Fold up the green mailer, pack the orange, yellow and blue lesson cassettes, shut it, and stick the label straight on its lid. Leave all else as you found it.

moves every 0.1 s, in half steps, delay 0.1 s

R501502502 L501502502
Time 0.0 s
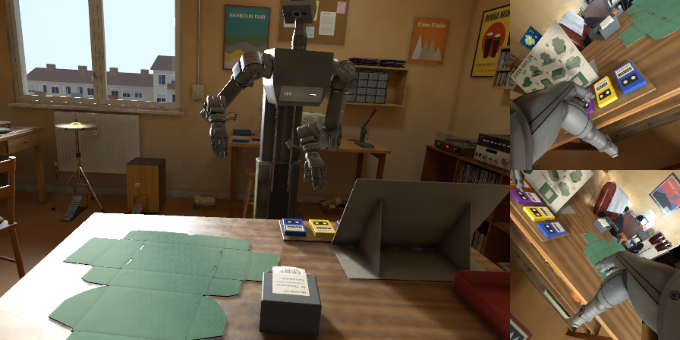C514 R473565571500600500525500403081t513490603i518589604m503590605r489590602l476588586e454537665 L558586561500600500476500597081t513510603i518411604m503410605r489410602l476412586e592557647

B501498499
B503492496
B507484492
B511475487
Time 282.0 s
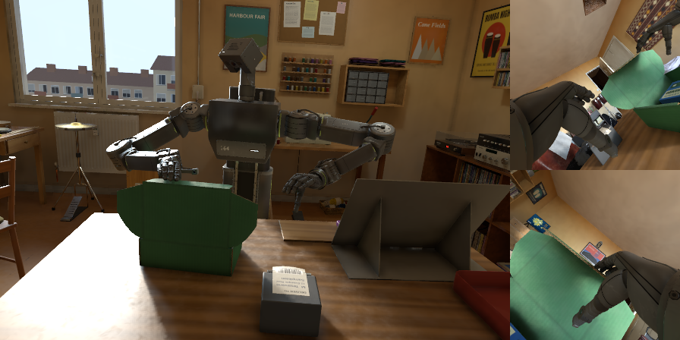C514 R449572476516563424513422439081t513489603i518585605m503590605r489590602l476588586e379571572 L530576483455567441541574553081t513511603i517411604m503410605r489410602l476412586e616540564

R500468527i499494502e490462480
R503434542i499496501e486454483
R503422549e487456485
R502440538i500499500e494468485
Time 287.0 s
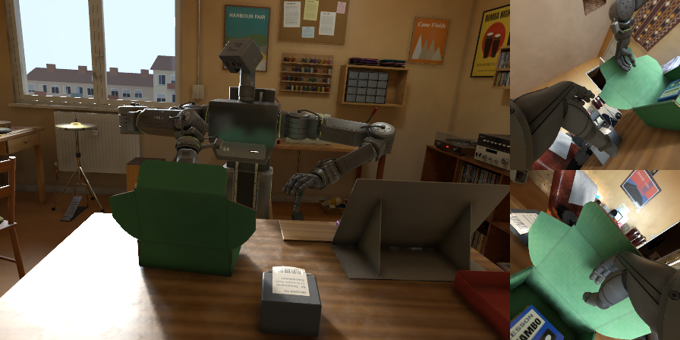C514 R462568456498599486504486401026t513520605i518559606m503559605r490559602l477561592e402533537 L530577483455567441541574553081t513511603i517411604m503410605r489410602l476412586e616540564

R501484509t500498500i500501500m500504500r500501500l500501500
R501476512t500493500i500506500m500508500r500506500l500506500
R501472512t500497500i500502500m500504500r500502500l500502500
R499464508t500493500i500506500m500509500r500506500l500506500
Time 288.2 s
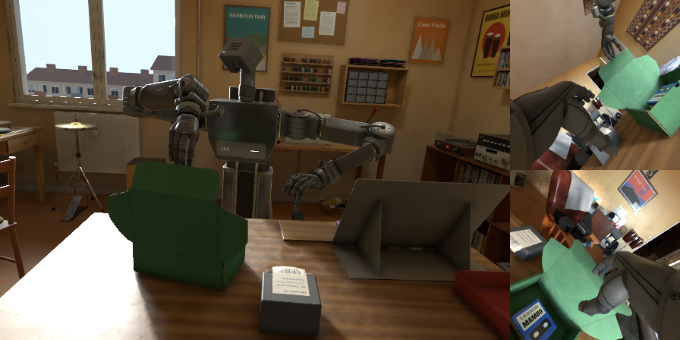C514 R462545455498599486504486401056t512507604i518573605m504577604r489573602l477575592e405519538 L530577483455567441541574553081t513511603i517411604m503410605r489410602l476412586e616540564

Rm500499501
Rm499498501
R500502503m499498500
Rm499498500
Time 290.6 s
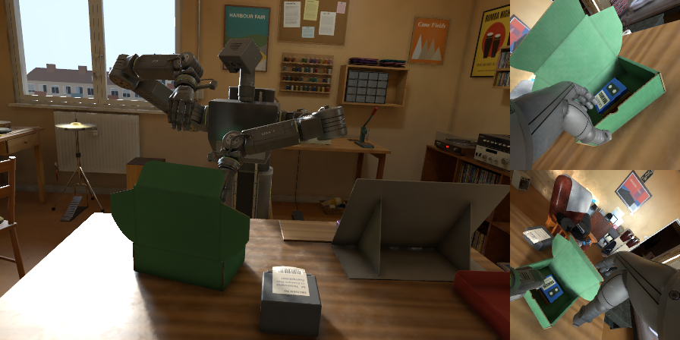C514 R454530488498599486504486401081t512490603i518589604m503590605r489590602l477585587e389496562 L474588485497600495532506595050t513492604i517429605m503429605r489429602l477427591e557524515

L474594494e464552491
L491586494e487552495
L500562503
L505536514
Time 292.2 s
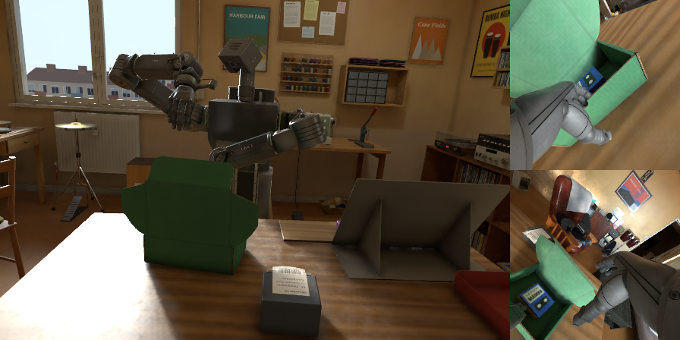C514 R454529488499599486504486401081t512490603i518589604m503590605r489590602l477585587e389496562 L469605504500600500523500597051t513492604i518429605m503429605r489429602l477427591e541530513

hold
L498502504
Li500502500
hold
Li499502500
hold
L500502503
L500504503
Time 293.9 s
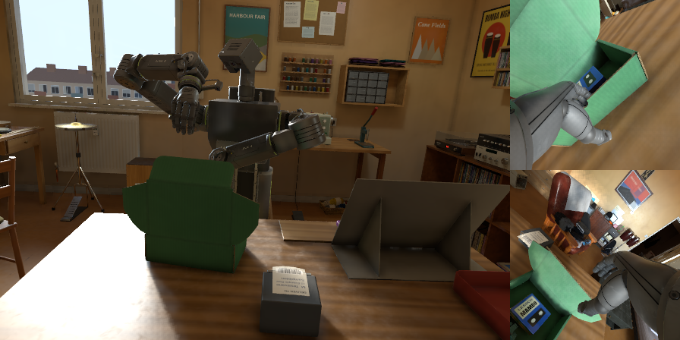C514 R459530477498599487502487401057t512506605i518575605m503576605r489577602l478570593e396496555 L469605504500600500522500597050t513492604i517430605m503429605r489429602l477427591e541531513

R524518409497506500500i500495500m500495500r500495500l499501499 Li501501500
R509526410t500504500i500499500m500500499r500497500l499503498
R497540416t501511499i500495500m500498500r500497500l499503498
R490552431t500501500i500499500l499503498
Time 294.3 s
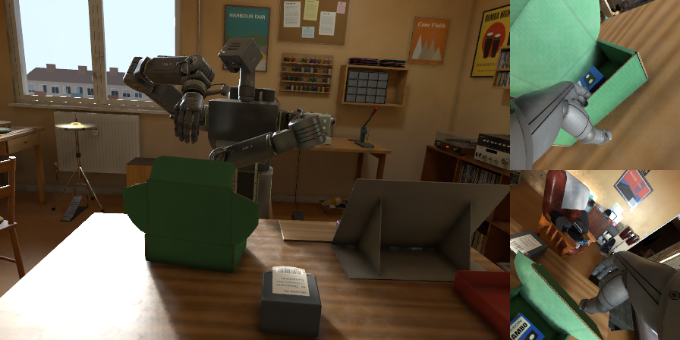C514 R463534460498599487499487401046t513512605i518569605m503571605r489570602l478568593e409499544 L469605504500600500522500597050t513492604i518430605m503429605r489429602l477427591e540531513

R491560460t500508499i500495499m500496500l499503498
R495560489t500495500i500501500m500498500e515528480
R498552511m500499500e505518489 Li499501500
R500540524e503510493
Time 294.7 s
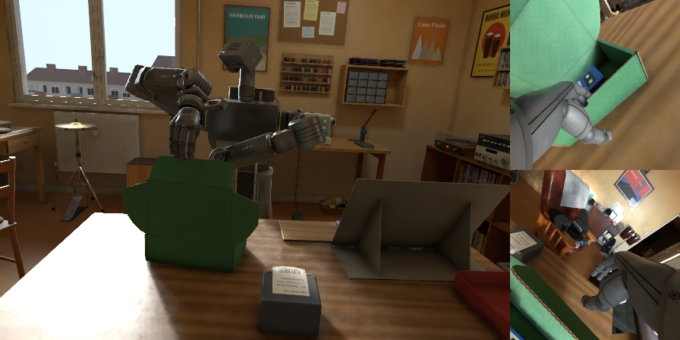C514 R462543455497599487499487401041t513514604i518567605m503568605r489569602l478568593e410503541 L469605504500600500522500597050t513492604i518430605m503429605r489429602l477427591e540531513

R500524520l499503498e505508494
Rl499503498
Rl499503498
R499502506l499503498
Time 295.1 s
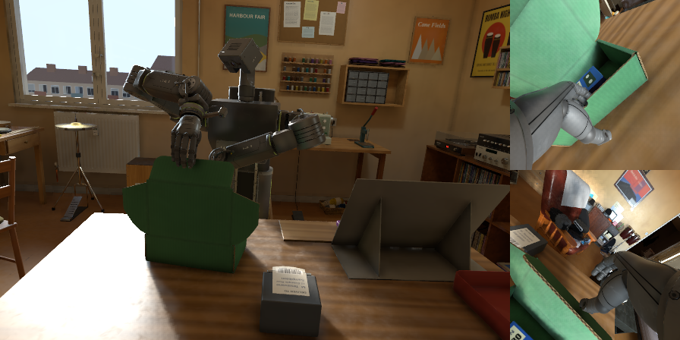C514 R463547457498599486499486401046t513510604i518569606m503568605r489569602l478568593e408504542 L469605504500600500522500597050t513492604i517430605m503429605r489429602l477427591e540531513

Rl499503498
Rl499503498
R497504510l499503498
R501510519l499503498
R501516526l499503498 Li500501500
R503522528l499503498
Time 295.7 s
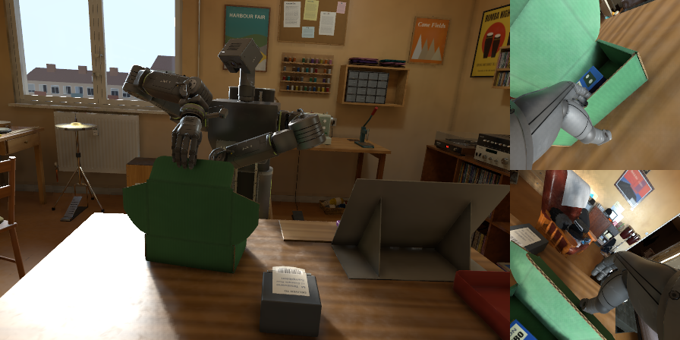C514 R463547458498599486499486401046t513510604i518569606m503568605r489569602l478568593e408504542 L469605504500600500522500597050t513492604i517430605m503429605r489429602l477427591e540531513

R501526526l499503498
R501530522l499503498
R501532519l499503498
R499534513l499503498 Li501501500
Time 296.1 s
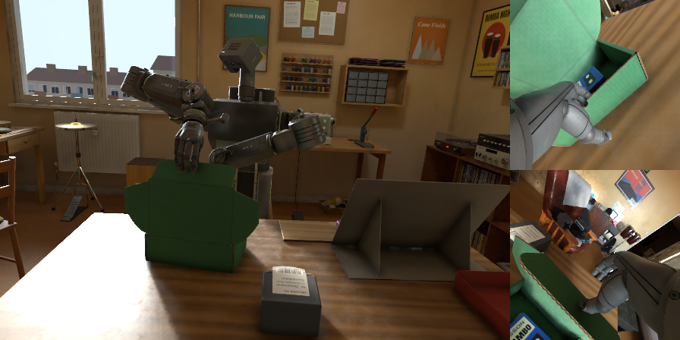C514 R464551462498599486499486401045t513511604i518569606m503568605r489569602l478568593e406504543 L469605504500600500522500597050t513492604i517429605m503429605r489429602l477427591e540531513

R500536510t500500501i500499500m500499500r500499500l499502498
R496536505
R497538502t500502500r500497500e514516485
R497540502t500509499i500496500m500498500l500499499e516516484
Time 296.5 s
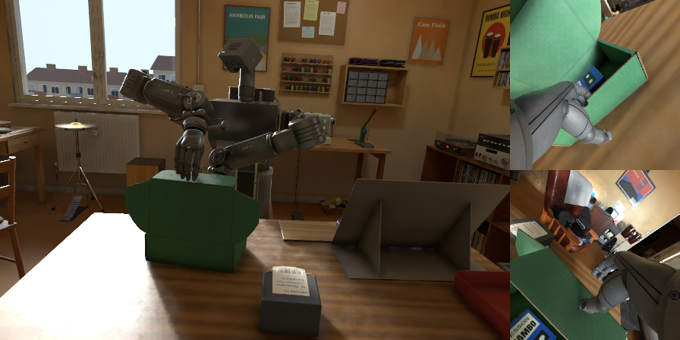C514 R464557463498599486499486401045t513510605i518568606m503568605r489569602l477569592e405506542 L469605505500600500522500597050t513492604i518429605m503429605r489429602l477427591e540531513

R496540501t500515498i500494499m500497499r500496500l500496500
R496538501t501522496i500489499m500494499 Li499501500
R496536498i500491499m500494499r500495500l500495500
R495534496t503515496i500490498m500493499r500493500l500493500
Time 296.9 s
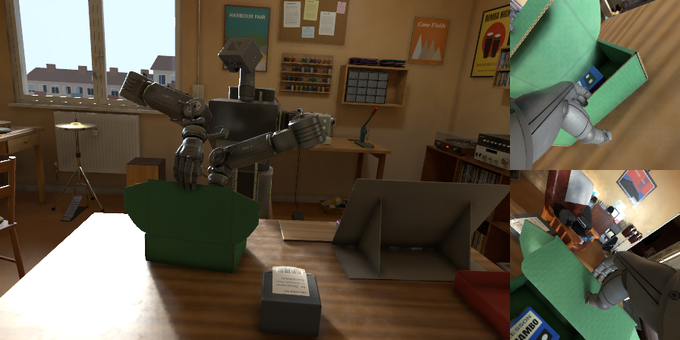C514 R464562463498599486499486401026t512524603i518562605m503563604r490565602l477566592e405508541 L469605505500600500522500597050t513492604i518429605m503429605r489429602l477427591e540531513

R497530495
R497526495t502507499i500493499m500498500 Lm500500499
R496522498t502504499i500493499m500497500r500497500l500497500
Rt502504499i500493499m500497500r500496500l500496500
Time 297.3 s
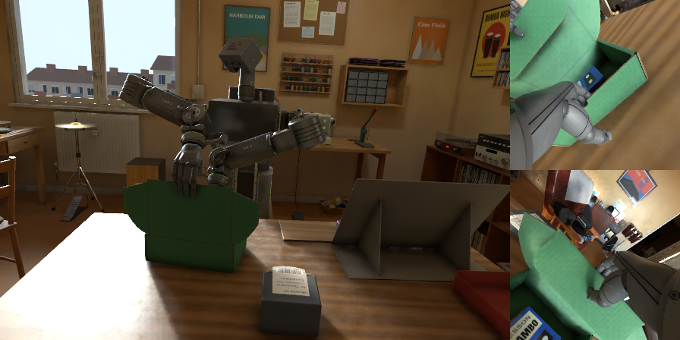C514 R463566462497599486499486401014t512531601i518558604m503558604r490558602l477560592e405511540 L469605505500600500522500597050t513492604i517429605m503429605r489429602l477427591e540531513

R497514502t501504499i499492499m500496500r500496500l500496500
Rt501505499r500496500l500497500 Lm500500501
Rt501507498i499492498m500497499l500498500
Ri500492498m500497500r500498500l500498500
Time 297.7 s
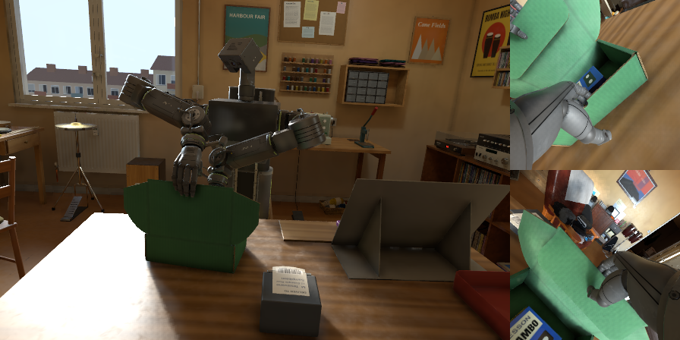C514 R463567462498599486499486401009t512533601i517556605m503555604r490553602l477555592e405511540 L469605505500600500522500597051t513492604i517429605m503429605r489429602l477427591e540531513

R498506504t501503499i500496499m500499500l500499500
R500502503t500499500i500501500m500501500r500501500l500501500
R500498503t500498500m500502500r500502500l500502500
R501492504t500498500i500502500m500502500r500503500l500503500
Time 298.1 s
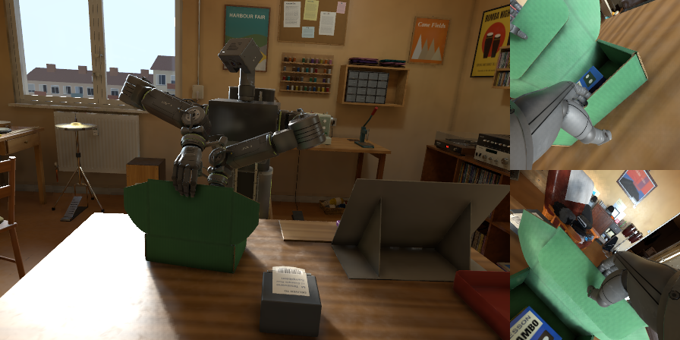C514 R463567462498599486499486401012t512532601i517557605m503556604r489554602l477555592e405511540 L469605505500600500522500597050t513492604i517429605m503429606r489429602l477427591e540531513

R501484509t500499500i500499500r500501500l500501500 Li501502500
R501476512i500499500r500502500l500502500
R501468512t500495501i500503500m500505500r500506500l500506500
R500460507t500486502i500510500m500511500r500514499l500513500e517480500
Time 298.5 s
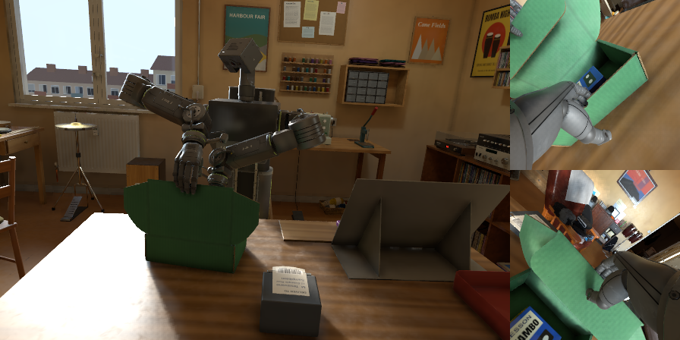C514 R464563463498599486499486401020t512527602i517560605m503559605r489557603l477558592e405510541 L469605504500600500522500597050t513492604i518430605m503429606r489429602l477427591e540531513

R500452503t501490502i500505500m500507500r500508500l500508500
R498444497t501483502i501508500m500508501r500509500l500508500
R496432488i500502500m500502500r500502500l500502500 Li499501500
R494418482t500489500i500506500m500506500r500507500l500507500
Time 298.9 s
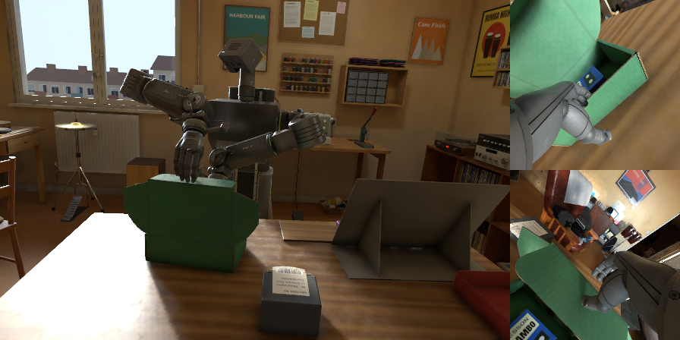C514 R464556462498599486499486401043t513513604i518568605m503568605r489568603l477569592e405506542 L469605504500600500522500597050t513492604i518430605m503429606r489429602l477427591e540531513

R496426483t500496500
R496452491r500504500
hold
R497494502
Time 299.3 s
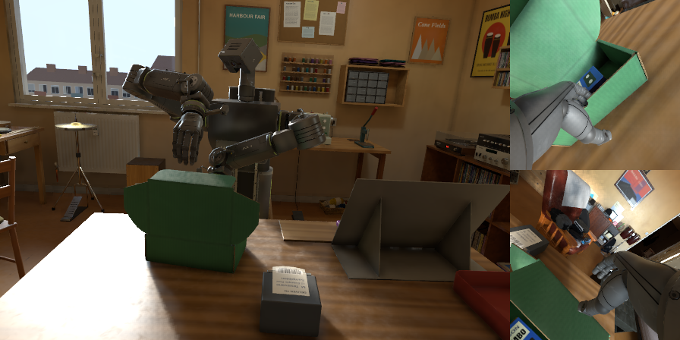C514 R463544459498599486499486401054t513506604i517573605m503572605r489573602l477575592e407503543 L469605504500600500522500597050t513492604i517429605m503429606r489429602l477427591e540531513

hold
R498500504
R492502506t500498500i500502500m500502500r500502500l500502499 L500498503
R467500516e491498504 L498490497
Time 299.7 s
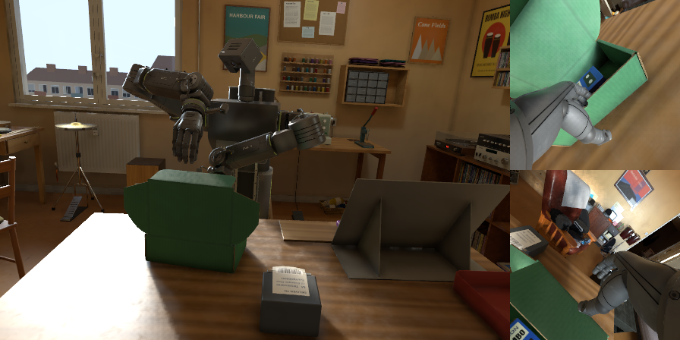C514 R463544459498599486499486401054t513506604i517573605m503572605r489573602l477575592e407503543 L469605504500600500522500597050t513492604i517429605m503429606r489429602l477427591e540531513

R438496530t500498500m500502500r500502500e463498521 L497474490t500503500i500498500m500498500r500497500l500497500
R407492545t500496500i500504500m500504500r500504500l499505498e437500540 L505444489t500506500i500494500m500495500r500494500l501496500e517436507
R387494556t500497500i500502500m500503500r500502500l499505499e421508551 L517420490497502502500t500502500i500497500m500498500r500498500l500498500e527396517
R377500558494496499500t500494500i500505500m500506500r500505500l499507497e410518564 L543420481487508507500t500506500i500494500m500494500r500494500l500496498e560398521
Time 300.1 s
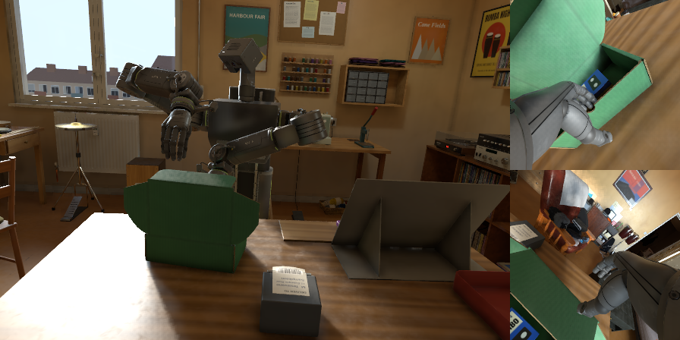C514 R451543465498599486499486401062t513502605i517577605m503577605r489577602l478576591e396502550 L470598502500600499523501597058t513496605i517426605m503426606r489425602l477424591e542522514

R377512558489494498500t500497500i500502500m500502500r500502500l499504498e405532573 L567436470477514512500t500502500i500498500m500497500r500498500l500498499e597434522
R383530554478488496500t500495500i500505500m500505500r500506500l499505498e402550580 L581462459469520515500t500507500i500493500m500493500r500494500l500494497e626478521
R392546548471484494500i500503500m500502500r500503500l500503499 L588480454466522517500t500503500i500497500m500498500r500498500l500496498e637508523
R403560542464482491500t500496500i500505500m500505500r500505500l500504499 L588490454464522518500t500505500i500495500m500495500r500495500l499494498e641526529
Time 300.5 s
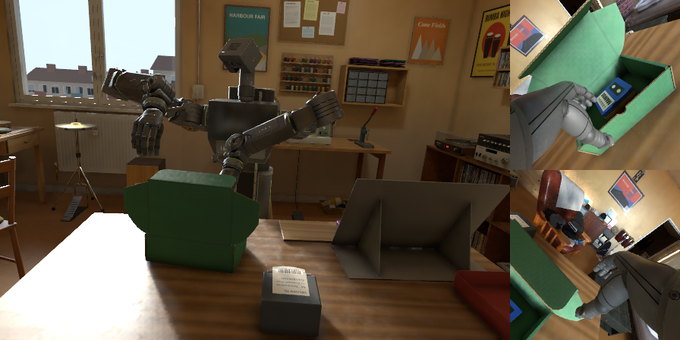C514 R431546473500597475504475403072t513497605i517582605m503581605r489582603l476583589e378510565 L482589496491598484531518593069t513501605i517420606m503420606r489420602l478422591e559514517

R412564538461480491500i500502500m500503500r500502500 L586494456464522518500l499495498e648550539
R421568537460480492500t500497500i500503500m501504500r500504500l500502499 L587494457464522518500t500504500i500496500m500495500r500495500l499494498e656576553
R424568535460480492500i500502500l500503499 L589494456463522517500t500503500l499495498e651584567
R426568533459480490500t500497499i500503499m500503500r500503499l499504498 L591496452461522518500t500503500i500497500m500497500r500497500l500496498e637578579
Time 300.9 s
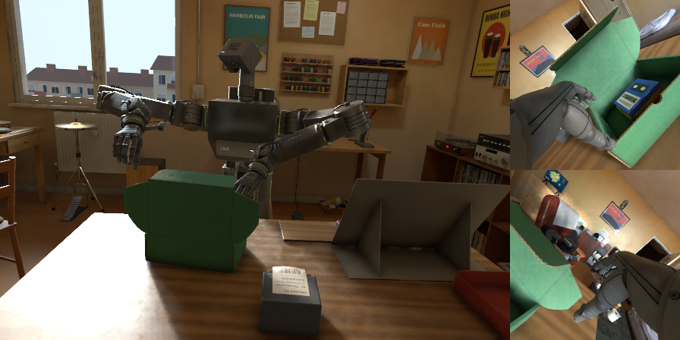C514 R419555477508590456512456411079t513494604i518585605m503585605r489586603l477584588e368521578 L494587488479593469539537584077t513505605i518416605m503416606r489416602l477418589e576520522

R427566532460480492500m500503500r500502499 L588496454463520517500t500503499i500497499m500497499r500497500l500496498
R440558526467484492500t500497499i500502499m500503500r500503500l500503498 L574498462469518515500r500497500
R454546518475486496500l500502499 L556500472477514512500
R467540512482490496500 L543500477481510508500m500499500
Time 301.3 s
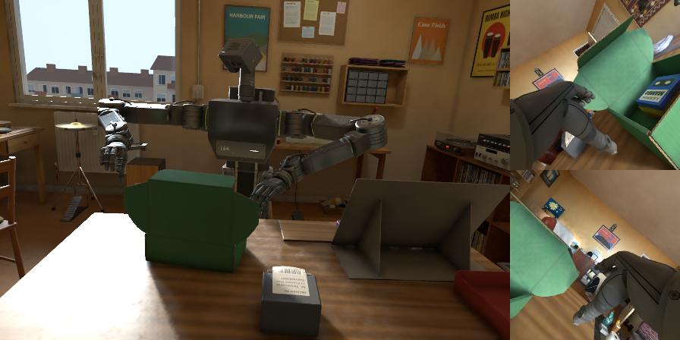C514 R408566482518576438519436426081t513490603i517584606m504589605r489590602l477586587e363536594 L508585480465581454544558569081t513508604i518413605m503413605r489412602l477414587e599533537

R471538508483490497500 L535500480486508508500
R470544509485492496500r500499500 L535498480486508508500i500501500m500501500r500501500
R480562492486492498500i500505498m500501500r501500500 L545496463479512512500t500502500i500498500m500498500r500498500l500499499
R492582471486494498500e512572482 L554494442473516514500e520546532
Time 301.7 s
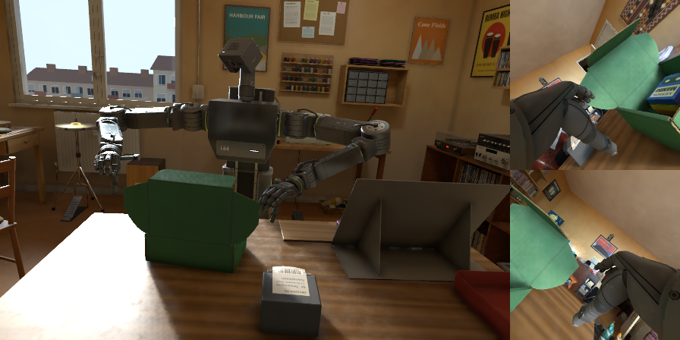C514 R405570482522571433522430432081t513490603i517585606m504589605r489589602l476588586e363542597 L514585476460576449544565562081t513509604i518413605m503413605r489412602l477413586e603536541

R503588456r500501500e534626454 L543500415478514511500
R512578452 L520502397486508505500l499498499
R510566463 L495502400
L483498414e457518450
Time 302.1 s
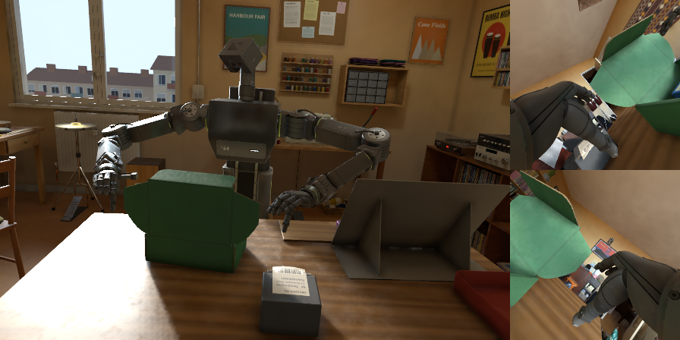C514 R406582475524568431523427436081t513490603i517586605m504590605r489590602l476588586e367559592 L520585461451568445544574551081t513511603i518411604m503410605r489410602l477414587e605543544

L484496447
R495504506497500500500 L488494477
hold
R495504503499500498500
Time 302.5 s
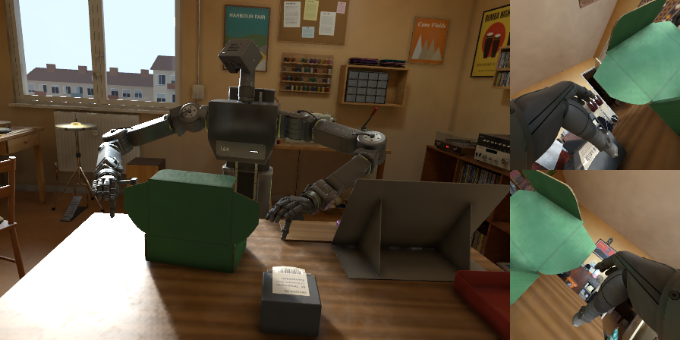C514 R407584473524567430522426437081t513490603i517586605m504590605r489590602l476588586e369564591 L519584452451567444544574551081t513511603i518411604m503410605r489410602l476412586e599545537

hold
hold
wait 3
R493506505 L493496505
hold
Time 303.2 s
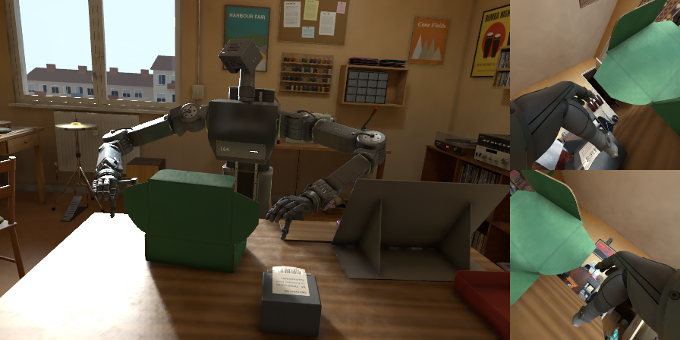C514 R407584473524567430522426437081t513490603i517586605m504590605r489590602l476588586e369564591 L518584452452567444544574551081t513511603i518411604m503410605r489410602l476412586e599545537

hold
hold
hold
R493506505
hold
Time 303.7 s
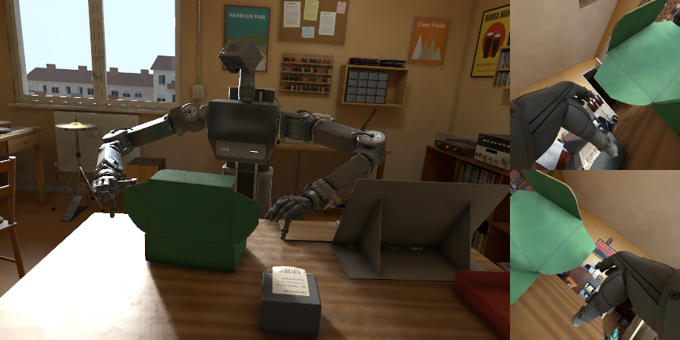C514 R407584473524567430522426437081t513490603i517587605m504590605r489590602l476588586e369564591 L518584452452567444544574551081t513511603i518411604m503410605r489410602l476412586e599545537

hold
hold
hold
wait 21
R503504500 L488500504500502500500
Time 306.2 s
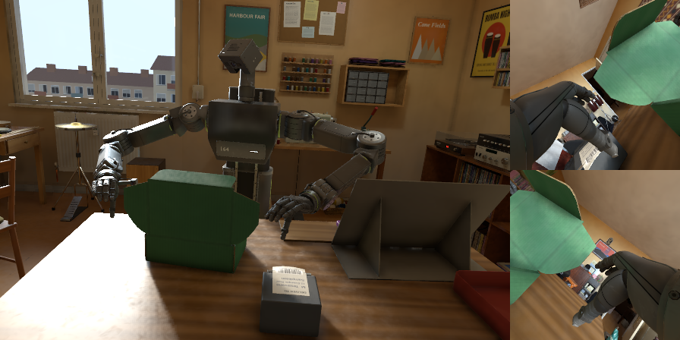C514 R406585473524567430522426437081t513490603i517588605m504590605r489590602l476588586e369565591 L518584452452567444544574551081t513511603i518411604m503410605r489410602l476412586e599545537

R510504497 L480500502
R523502494 L466502504
R529504496 L460500509
R524502510500502500500 L468498520
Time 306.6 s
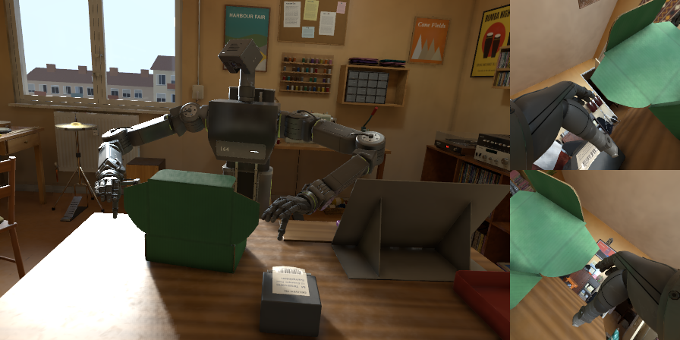C514 R409585472524567430522426437081t513490603i517588605m504590605r489590602l476588586e369563589 L515585451451567444544574550081t513511603i518411604m503410605r489410602l476412586e598545536

R516504526 L483498532
R513502540 L493498545
R515504546 L493498552
R523504545 L487498554
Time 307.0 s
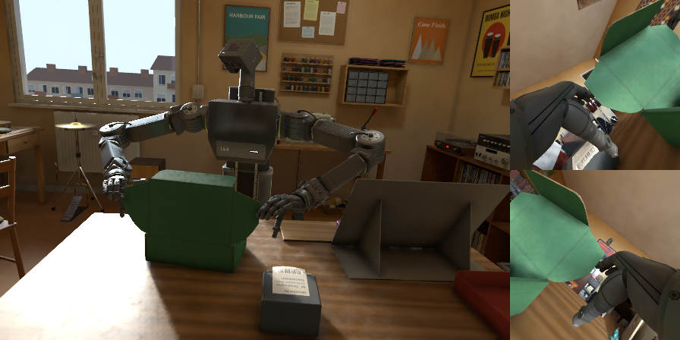C514 R414584477523567430522426436081t513490603i516588605m504590605r489590602l476588586e366557590 L513585457451567444544574550081t513511603i517411604m503410605r489410602l476412586e599544536

R529504543 L481498553
R535504539 L476498552e500494500
R539502534i503503499 L470500548i503499500
R545504529500496500500i506504499 L463500544
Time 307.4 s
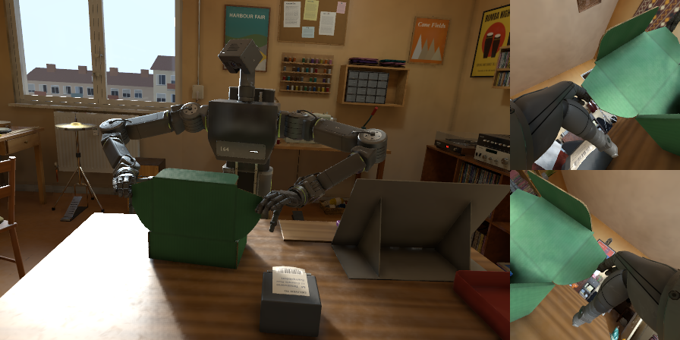C514 R419584483523567429520425437081t513490603i513587605m503590605r489590602l476588586e365554592 L510584465451567444543575550081t513510603i515411604m503410605r489410602l476412586e600543538

R547504525i507504499 L457502540i504499500
R548504520i505504499 L455502537i504500500
R549504514i505503499 L453502534
R549504507 L451502528
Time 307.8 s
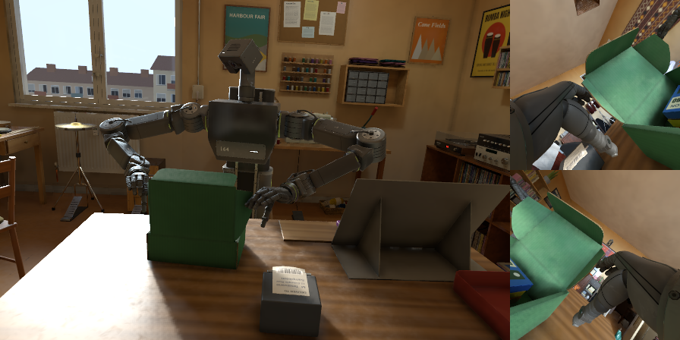C514 R427584486524567430521426437081t513490603i518590604m504590605r489590602l476588586e366555591 L504584471451567444544575550081t513510603i518411604m503410605r489410602l476412586e598542536

R548504502 L449500522i502500500e469496470
R544502496 L449500514
R534502493i501501499 L456500507
R503502500 L490500503
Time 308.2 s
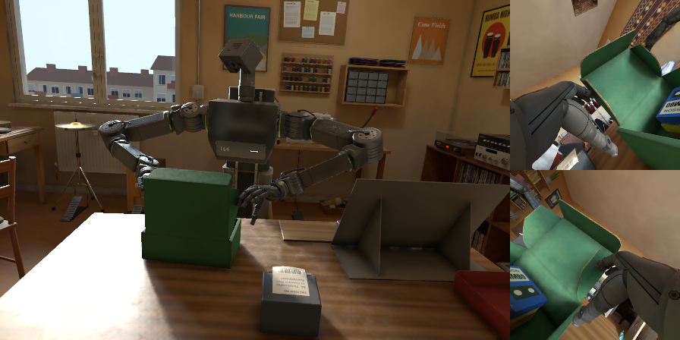C514 R435584486524567430521426437081t513490603i520590604m504590605r489590602l476588586e367557586 L497584473451567444544574551081t513510603i518411604m503410605r489410602l476412586e593542531

R467502509 L526500499
R438502510i500503499e489482523 L553500489
R425502502 L563498477
R413492488i499504498 L569488458i499500500e534496534
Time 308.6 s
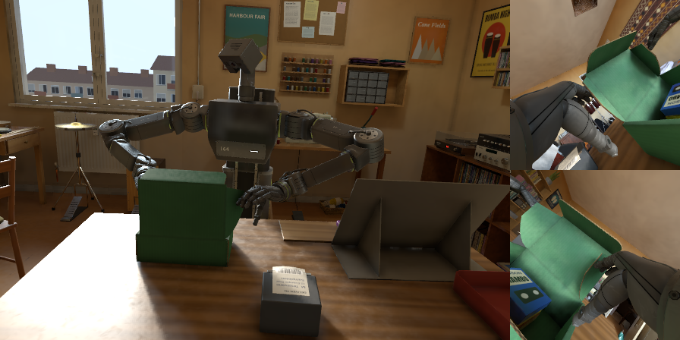C514 R429584486524567430522426437081t513490603i520588605m504590605r489590602l476588586e366555589 L502584472451567444544574550081t513510603i520411604m503410605r489410602l476412586e596542534

R409480476503500500500 L568474444
R440452454504500502500i499501500 L532448435503500498500i498500500
R481426432506500501500i499500500 L486424432505498497500
R513414422506500501500 L450410433505500494500
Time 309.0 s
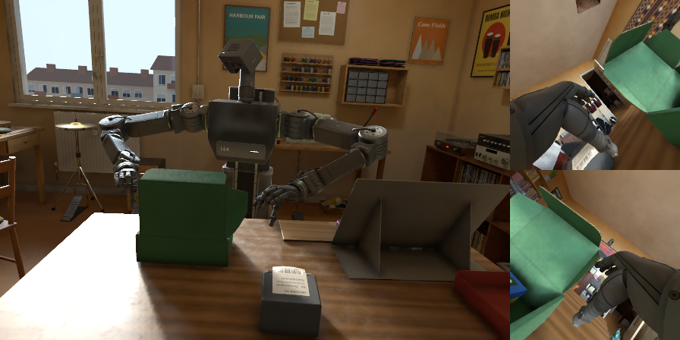C514 R418579481524568431522427436081t513490603i518590604m504590605r489590602l476588586e365552592 L511579463451568445545574551081t513510603i518411604m503410605r489410602l476412586e601541538

R521418423507502503500 L441414439e440430447
R517442448 L458438461502500496500e454444464
R510468476 L477464485e474470481
Le490494493
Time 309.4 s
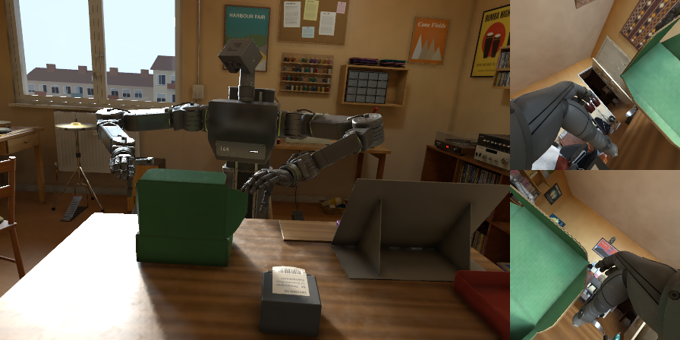C514 R421567469523571433523429433081t513490603i518589604m504590605r489590602l476588586e366542580 L503567453453570447547571553081t513510603i518411604m503410605r489410602l476412586e593529531

L495496503
hold
hold
hold
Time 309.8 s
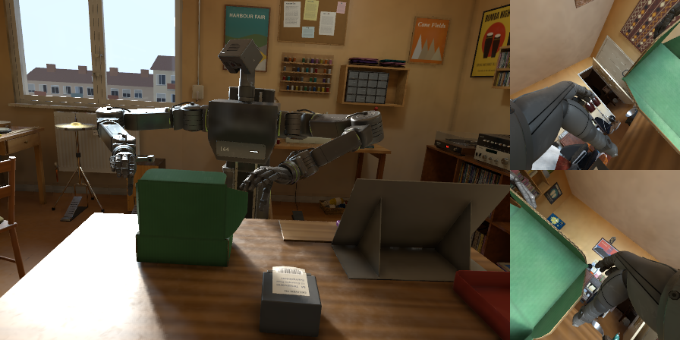C514 R421566469523571433523429433081t513490603i518589604m504590605r489590602l476588586e367541579 L503566453453570447547571553081t513510603i518411604m503410605r489410602l476412586e591527530

hold
R500502503
hold
R501502502
R500502503
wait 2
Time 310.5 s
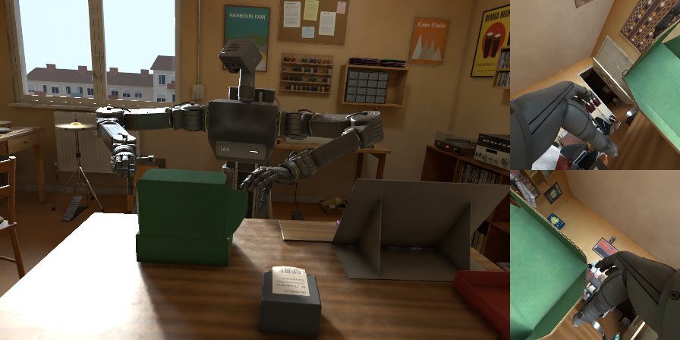C514 R421566469523571433523429433081t513490603i518589604m504590605r489590602l476588586e367541579 L503566453453570447547571553081t513510603i518411604m503410605r489410602l476412586e591527530

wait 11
R500502503 B500499500
R503502505 L502500503 B500497501
R508502504 L505500504 B501494502
R512502506 L510498503 B501491503
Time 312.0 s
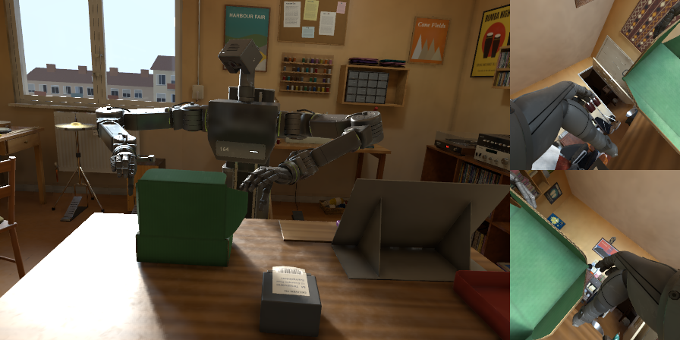C514 R421566469523571433523429433081t513490603i518589604m504590605r489590602l476588586e366541578 L503566453453570447546571553081t513510603i518411604m503410605r489410602l476412586e591527531

R516502506 L513498501500502500500 B501488504
R519502506500502500500 L516498501 B501487505
R520502508 L520498503 B502486505
R525502507500502500500 L521500502500502500500 B502485505
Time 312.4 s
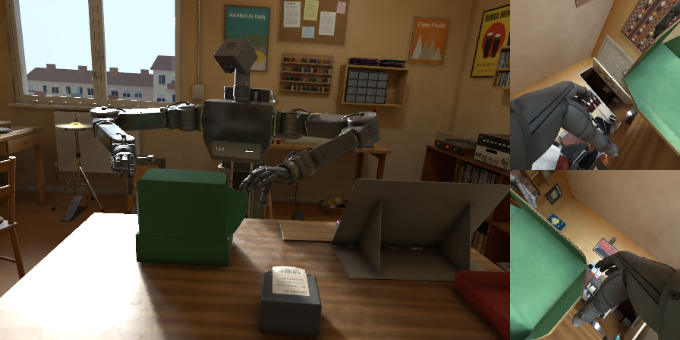C514 R421566469523571433523429433081t513490603i518589604m504590605r489590602l476588586e362541575 L502566453453570446546571553081t513510603i518411604m503410605r489410602l476412586e589529534

R525504507500502500500 L520500500 B501484505
R522504507 L520498500500504500500 B501485505
R519502509499502498500 L517498503 B501487504
R517500507e511494475 L517498503 B501489504
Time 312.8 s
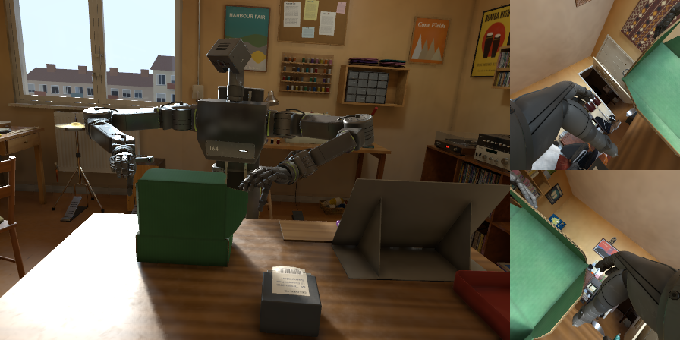C514 R421566469523571433523429433081t513490603i518589604m504590605r489590602l476588586e357542572 L502566453453571447546571553081t513510603i518411604m503410605r489410602l476412586e586531538

R515502504500502500500 L513500501 B501491503
R511502505 L507498503 B501494502
R505502504 L502498503
hold
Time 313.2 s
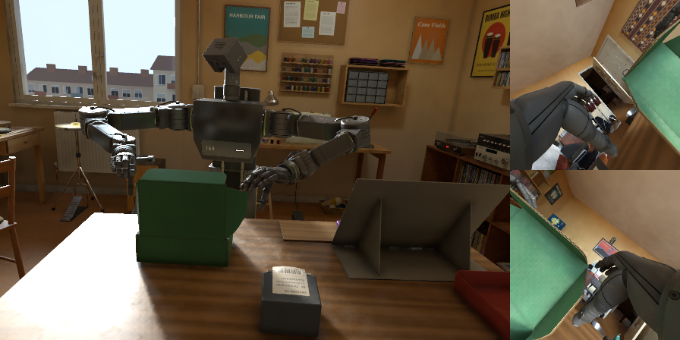C514 R421566469523571433523429433081t513490603i518589604m504590605r489590602l476588586e355541570 L503566453453571447546571553081t513510603i518411604m503410605r489410602l476412586e585532539

L499498506
hold
L493498505499502498500
hold
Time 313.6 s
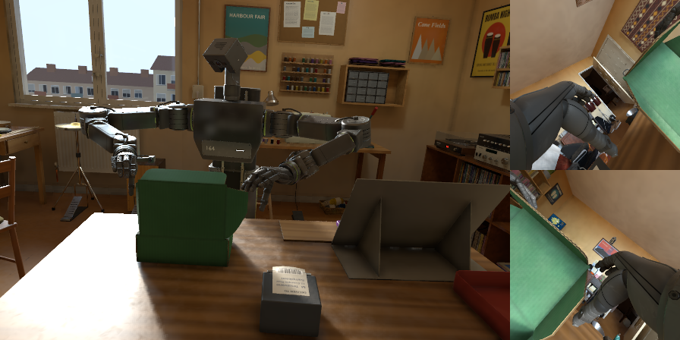C514 R422566469523571433523429433081t513490603i518589604m504590605r489590602l476588586e355541570 L503566453453571447546571553081t513510603i518411604m503410605r489410602l476412586e585533539

hold
hold
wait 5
R499502496500492500500 L478498521500490500500
R500500490500482500500 L462498537500480500500
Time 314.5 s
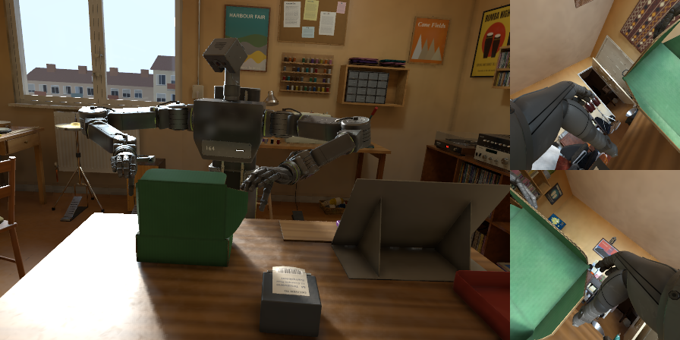C514 R422566469523571433523429433081t513490603i518589604m504590605r489590602l476588586e355541570 L503566453453571447547571553081t513510603i518411604m503410605r489410602l476412586e585533539

R501500484500476500500 L453498548500474500500
R501500484499476498500 L455502547502474499500
R506500491499482498500 L461504535500482497500
R510502497 L463502524500490497500
